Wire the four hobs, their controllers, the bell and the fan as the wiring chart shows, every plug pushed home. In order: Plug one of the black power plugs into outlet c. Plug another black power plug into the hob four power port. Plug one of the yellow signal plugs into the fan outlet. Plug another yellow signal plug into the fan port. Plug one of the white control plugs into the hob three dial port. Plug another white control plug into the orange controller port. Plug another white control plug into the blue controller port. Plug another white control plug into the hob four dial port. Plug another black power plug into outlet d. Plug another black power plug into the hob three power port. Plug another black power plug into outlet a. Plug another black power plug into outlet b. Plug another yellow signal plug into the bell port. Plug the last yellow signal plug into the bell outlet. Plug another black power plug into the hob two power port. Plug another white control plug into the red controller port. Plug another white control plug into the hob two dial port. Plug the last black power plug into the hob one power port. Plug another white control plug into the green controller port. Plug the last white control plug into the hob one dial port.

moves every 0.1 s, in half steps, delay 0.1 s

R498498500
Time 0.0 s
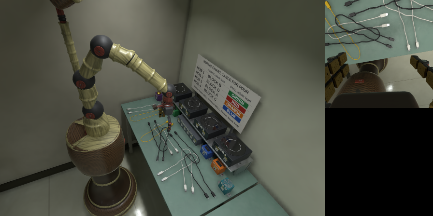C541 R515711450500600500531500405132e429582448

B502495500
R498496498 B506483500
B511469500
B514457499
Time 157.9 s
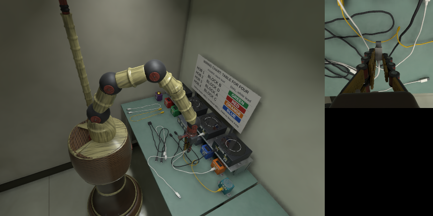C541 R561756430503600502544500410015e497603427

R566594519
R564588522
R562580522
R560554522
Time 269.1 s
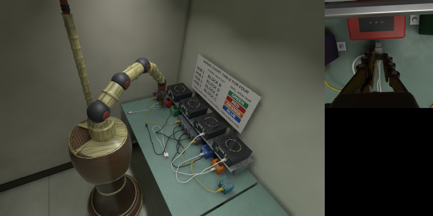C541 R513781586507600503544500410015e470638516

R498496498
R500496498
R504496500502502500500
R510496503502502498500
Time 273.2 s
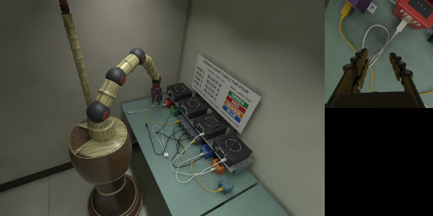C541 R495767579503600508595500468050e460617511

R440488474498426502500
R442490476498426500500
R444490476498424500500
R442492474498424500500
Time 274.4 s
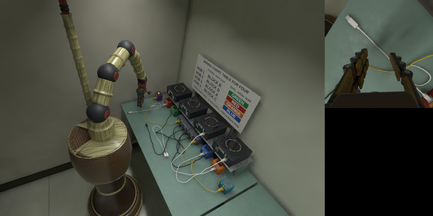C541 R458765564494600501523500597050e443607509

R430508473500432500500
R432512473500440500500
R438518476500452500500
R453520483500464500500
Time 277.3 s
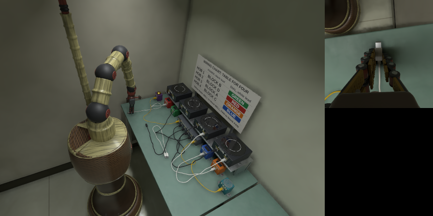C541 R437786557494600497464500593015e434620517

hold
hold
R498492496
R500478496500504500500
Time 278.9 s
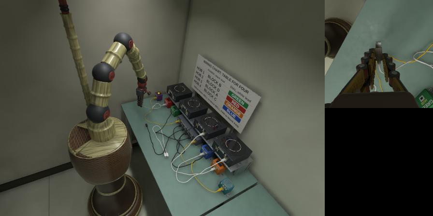C541 R467749544493600504557501582015e448590489

R577474461500568498500
R577478461500568498500
R577480461500568500500
R577486461500568500500
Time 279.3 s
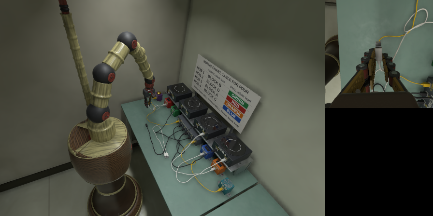C541 R484744537496600507589500545015e455587482

R577488461500568498500
R579490460498568498500
R579490460498568498500
R581494460500566498500
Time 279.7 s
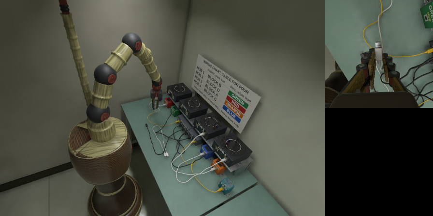C541 R501742529500600507600501496015e462587477

R583498458500566498500
R585502458500564500500
R588504462500562498500
R590510462500560498500
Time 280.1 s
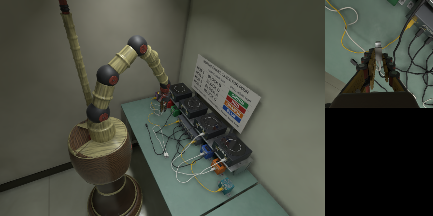C541 R519743520503600507587501450015e471590473

R594512465500560498500
R598518473500554498500
R599518485500548498500
R588514500500538498500
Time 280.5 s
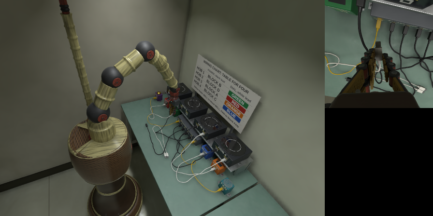C541 R540746514505600505559501419015e483598471

R573506511500526496500
R551500516500514496500
R531496514
R517494507
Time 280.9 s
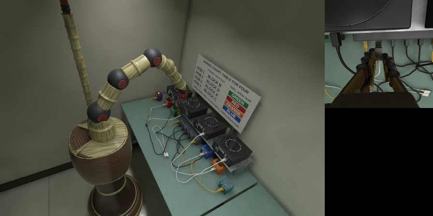C541 R553749517507600503544500410015e488603473

hold
hold
hold
hold
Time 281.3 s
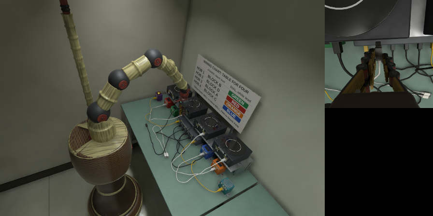C541 R555748518507600503544500410015e488604473

hold
R498496500
R496496500
hold
hold
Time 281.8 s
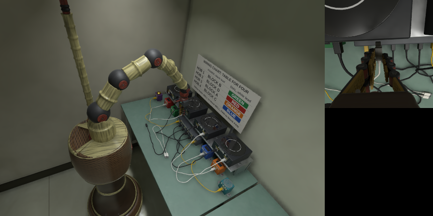C541 R555748518507600503544500410015e488604473

hold
R504496498
R512496499500500502500
R518496503
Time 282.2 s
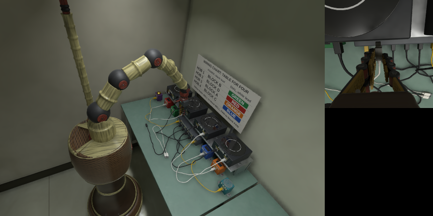C541 R556748518507600503544500410015e489605474

R523496506
R514496505
R508498501502502500500
hold
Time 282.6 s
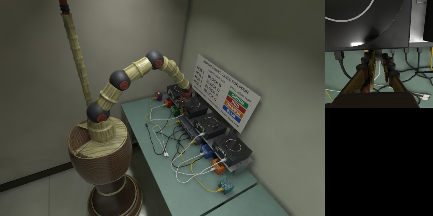C541 R559748519506600503544500410015e491607474

hold
R512498503
R521498507
R521498507
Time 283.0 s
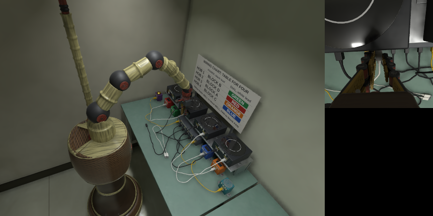C541 R560748520505600503543501410015e492608474

hold
R512498503502500496500
hold
R510498501
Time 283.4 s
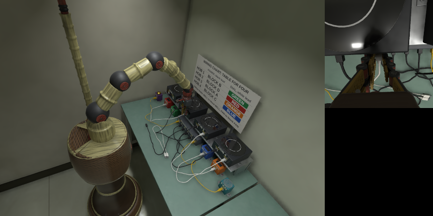C541 R560748520505600503544501410015e492609475

R504498498
R496498494
R494498494
hold
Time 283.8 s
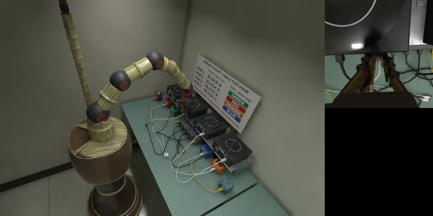C541 R560748520506600504544501410015e491607474

hold
R496498494500500500535
hold
hold
hold
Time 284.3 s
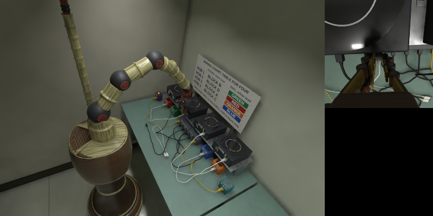C541 R560748520507600504544501410015e491607474

hold
hold
hold
hold
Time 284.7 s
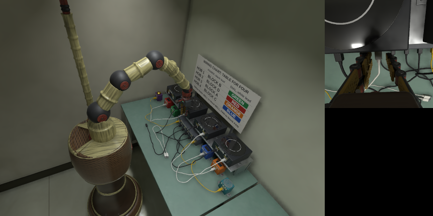C541 R560748520506600504544501410037e491607474

hold
hold
R498486496
R496472496
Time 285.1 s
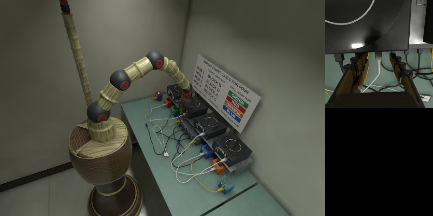C541 R560748520506600504544501410050e491606474

R486460495500496500500
R466460494500488500500
R442468496500478500500
R413482494498468502500
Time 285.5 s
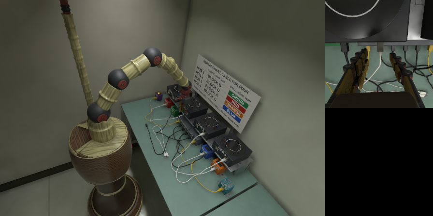C541 R555741519506600504549501413050e487601472

R399494493498460502500
R397506493498454502500
R399516491498450502500
R403520491498448502500
